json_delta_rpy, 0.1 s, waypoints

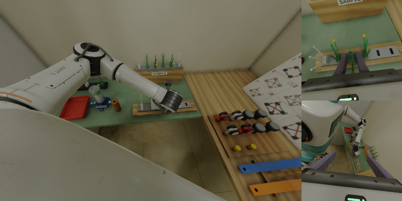R 268 -194 416, 17 80 -57, 92 8 39, 128. L 483 122 44, 48 27 -84, 49 -87 0, 34. Base. Head 24 51. Camera 139 31 530, 57 25 -78, 41 -91 0

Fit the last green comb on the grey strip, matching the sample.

{"right": {"position": {"x": -0.7, "y": 0.1, "z": -1.0}}, "left": {"position": {"x": 43.2, "y": 28.7, "z": 56.6}, "rotation": {"roll": 0.1, "pitch": 0.3, "yaw": 0.4}}, "head": {"pan": -0.5, "tilt": 0.0}}
